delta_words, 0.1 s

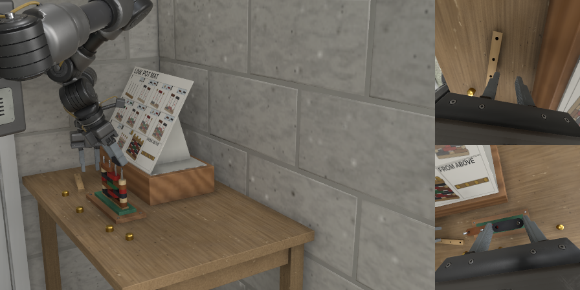R -278 427 1437, 40 88 25, 54 0 -84, 64. L -416 534 1687, 0 100 0, 94 0 33, 34. Camera 589, 0 26 96, 100 1 0

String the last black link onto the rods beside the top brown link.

R down 1 near 1 close 11 L right 0
